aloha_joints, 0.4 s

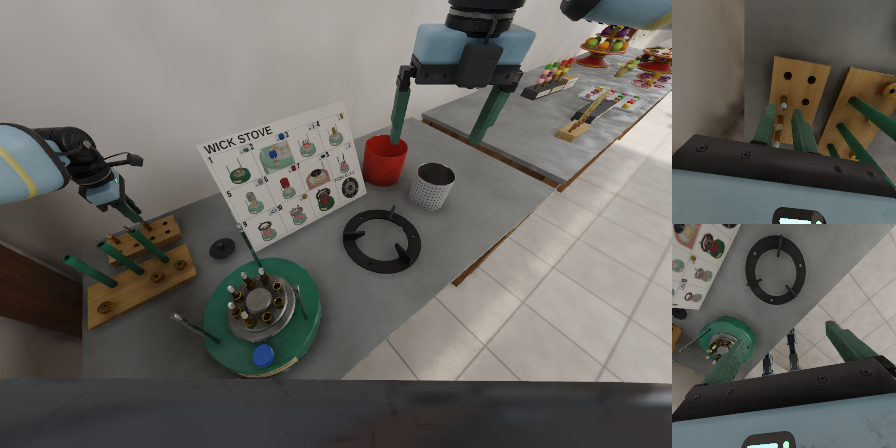R joints 142 30 -93 89 -66 101 -119, 499 -147 373, 0 0 -100, 0 -100 0, 110. L joints 118 50 -116 46 -71 74 -64, 591 551 90, 1 0 -100, -84 -54 -1, 23. Torso joints 421. Base. Camera 183 0 544, 64 0 -77, 1 -100 0
[2.060, 0.869, -2.025, 0.805, -1.247, 1.286, -1.119, 0.21, 2.484, 0.530, -1.618, 1.560, -1.160, 1.763, -2.082, 1.00, 0.421, 0.000, 0.000, 0.000]

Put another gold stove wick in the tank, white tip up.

[1.996, 0.846, -2.012, 0.757, -1.235, 1.248, -1.143, 0.21, 2.484, 0.530, -1.618, 1.561, -1.160, 1.763, -2.081, 1.00, 0.421, 0.000, 0.000, 0.000]
